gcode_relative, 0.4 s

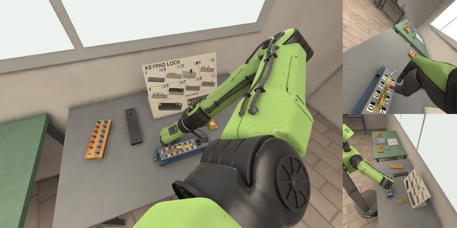R 319 -263 82, 13 -5 -99, 52 85 3, 3, tips 15 34 125, 16 60 126, 7 44 74, -10 40 66. Base. Head -46 52. Camera 103 -55 682, 43 -45 -78, -72 -70 0

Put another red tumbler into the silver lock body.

G91 G1 X47.3 Y-36.5 Z9.2 A-4.0 B-5.1 C7.1 S3.8
M100 (index) -0.9 0.1 0.0
